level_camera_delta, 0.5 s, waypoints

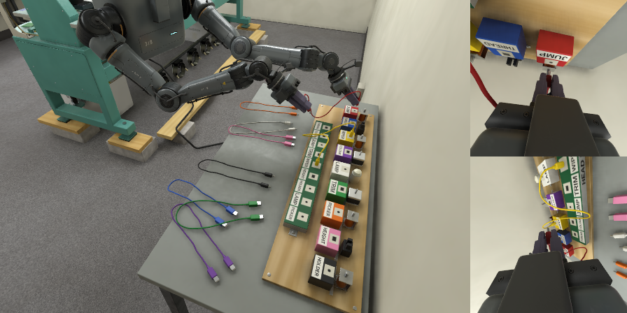R 249 546 819, 78 54 -32, -45 83 32, 12. L 505 634 995, 66 70 -27, 38 0 93, 12. Base. Camera 734, 0 69 72, 100 0 0

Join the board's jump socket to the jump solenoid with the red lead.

R500500500500500500488 L499524501500500500488 B500500500
